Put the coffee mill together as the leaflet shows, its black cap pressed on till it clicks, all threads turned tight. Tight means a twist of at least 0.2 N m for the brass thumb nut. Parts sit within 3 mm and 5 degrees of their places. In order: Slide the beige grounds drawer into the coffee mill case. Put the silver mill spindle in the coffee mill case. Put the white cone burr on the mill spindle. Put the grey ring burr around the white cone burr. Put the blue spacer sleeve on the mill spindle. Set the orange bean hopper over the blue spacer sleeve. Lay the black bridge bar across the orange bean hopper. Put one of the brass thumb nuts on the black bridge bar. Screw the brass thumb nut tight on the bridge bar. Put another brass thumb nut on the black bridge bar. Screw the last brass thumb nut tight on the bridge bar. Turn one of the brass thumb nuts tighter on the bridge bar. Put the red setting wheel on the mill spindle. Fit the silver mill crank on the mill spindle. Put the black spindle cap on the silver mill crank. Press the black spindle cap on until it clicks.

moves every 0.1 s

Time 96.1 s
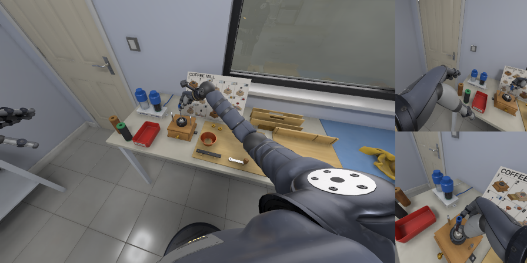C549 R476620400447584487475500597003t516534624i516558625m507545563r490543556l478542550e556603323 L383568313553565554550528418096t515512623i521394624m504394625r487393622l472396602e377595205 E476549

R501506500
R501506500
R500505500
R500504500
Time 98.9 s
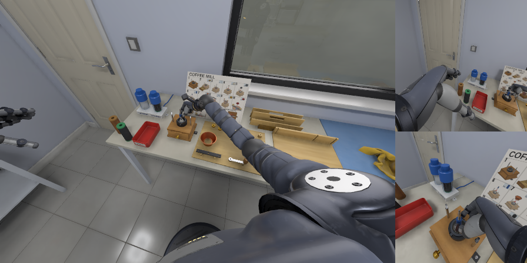C549 R476636400447584487475500597002t516534624i516558625m507545563r490543556l478542550e555608319 L383568313553565554550528418096t515512623i521394624m504394625r487393622l472396602e377595205 E476549

R501505500
R500504500
hold
hold
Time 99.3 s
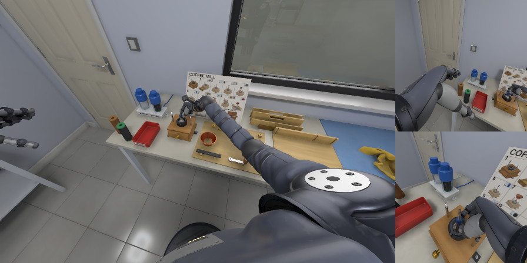C549 R476638400447584487475500597002t516534624i516558625m507545563r490543556l478542550e555608319 L383568313553565554550528418096t515512623i521394624m504394625r487393622l472396602e377595205 E476549

hold
Rt501506498i501494498
Rt501500500i500499500
Rt500499500i500502500
Rt500498500i500503500
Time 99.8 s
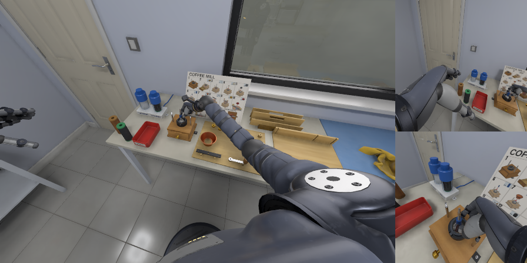C549 R476637400447584487475500597005t516532624i516560626m507545563r490543556l478542550e555608319 L383568313553565554550528418096t515512623i521394624m504394625r487393622l472396602e377595205 E476549

Rt500497500i500504500
Rt499493500i499507500m500500502r500499502l500499501
Rt499495500m500497504r500500504l501498505
Rm500500505r500499503l500498504
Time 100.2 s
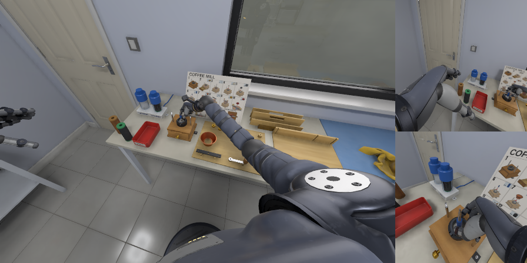C549 R476637400447584487475500597013t515527624i515567626m507543565r490542559l478540553e555608319 L383568313553565554550528418096t515512623i521394624m504394625r487393622l472396602e377595205 E476549

Rm500498506r500498506l501498506
Rm500500507r500498505
Rl501500504
Rm500501504r500500502l500500502
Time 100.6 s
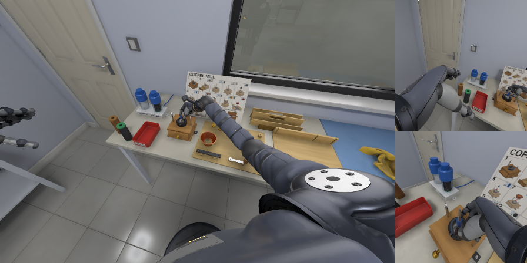C549 R476637400447584487475500597014t515526624i515568626m507543573r490540564l479539558e555608319 L383568313553565554550528418096t515512623i521394624m504394625r487393622l472396602e377595205 E476549

Rr500500502
Rl500500501
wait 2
R500480500
R500461500
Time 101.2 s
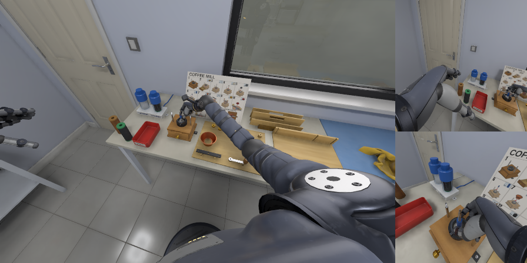C549 R476634400447584487475500597014t515526624i515568626m507544574r490540566l478539560e555608319 L383568313553565554550528418096t515512623i521394624m504394625r487393622l472396602e377595205 E476549

R501453500
R501458499500500500500e504486511
R500474500
R500492500
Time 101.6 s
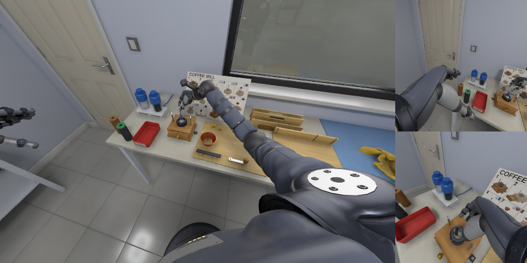C549 R476618400447584487475499597014t515526624i515568626m507544574r490540566l478539560e557603324 L383568313553565554550528418096t515512623i521394624m504394625r487393622l472396602e377595205 E476549

hold
hold
hold
R500500500t500496501i500505501m499500504
Rt500484502i500518502m499503521
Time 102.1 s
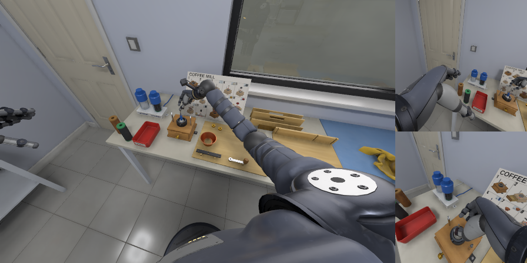C549 R476618400447584487475500597015t515526624i515569626m506543575r490540566l478539560e557603324 L383568313553565554550528418096t515512623i521394624m504394625r487393622l472396602e377595205 E476549

Rt500471501i503528500m498523542
Rt500468498i506530497m499554545
Rt500476497i506521497m500554530
Rt500487497i506512498m502540510
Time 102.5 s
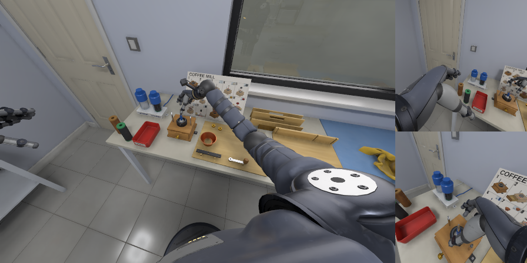C549 R476618400447584487475500597086t515493624i520602625m505588625r490540566l478539560e557603324 L383568313553565554550528418096t515512623i521394624m504394625r487393622l472396602e377595205 E476549

Rm502519500
hold
R502497498t500504501i501496501m500496499
R512486487504502497500t500511501i500489501m500488500
